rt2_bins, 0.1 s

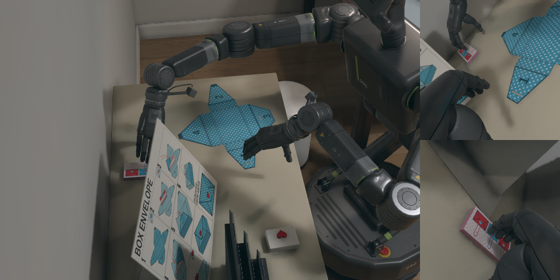R 765 -190 43, 24 -11 -96, 41 91 0, 80, tips 15 -1 125, 21 94 126, 4 95 126, -12 95 122, -27 92 108. L 496 33 91, 4 -3 -100, -75 66 -5, 96, tips 15 12 123, 21 -106 124, 4 -106 125, -13 -107 122, -28 -104 102. Camera 1109 971 1352, -29 -62 -73, -89 45 -3

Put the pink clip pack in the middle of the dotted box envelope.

0 128 129 128 128 128 128 41 128 128 128 128 128 128 128 128 128 128 128 128 128 128 128 128 128 128 128 128 128 0 128 128 128 128 128 128 128 128 128 128 128 128 128 128 128
